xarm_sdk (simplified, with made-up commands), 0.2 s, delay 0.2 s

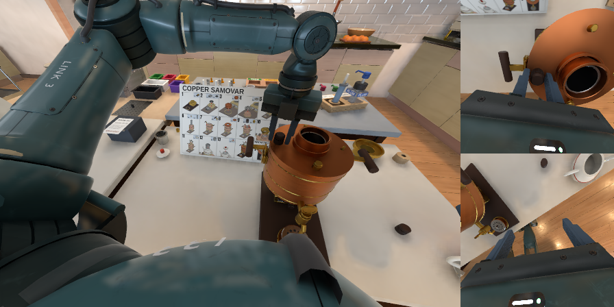R 330 -320 282, 0 1 -100, -13 -99 -1, 98. L 443 28 256, 0 1 -100, -2 -100 -1, 31. Base. Head 22 45. Camera 105 30 506, 66 26 -70, 37 -93 0
right.set_servo_cartesian([329.7, -320.0, 282.1, -179.7, 0.2, -7.3])
right.set_gripper_position(754)
left.set_servo_cartesian([443.5, 27.7, 256.5, -179.5, 0.0, -0.9])
left.set_gripper_position(241)
base.move(0.0, 0.0, 0.0)
head.move(21.8, 44.7)

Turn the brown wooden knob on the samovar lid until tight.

right.set_servo_cartesian([329.8, -320.0, 282.1, -179.7, 0.2, -7.3])
left.set_servo_cartesian([443.5, 27.9, 256.5, -179.5, 0.0, -1.4])
left.set_gripper_position(148)
base.move(0.0, -0.2, 0.0)
